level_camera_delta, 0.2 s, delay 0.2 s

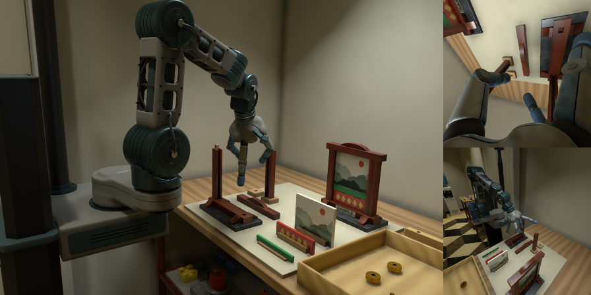R 97 287 1111, 17 88 44, -94 2 34, 44, tips 0 -31 158, 124 0 138, 0 32 157, -124 0 138. Camera 482, 0 22 97, 100 -1 0

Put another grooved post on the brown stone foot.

R519507547507555495501t500499500i500500500m500501499r500500500
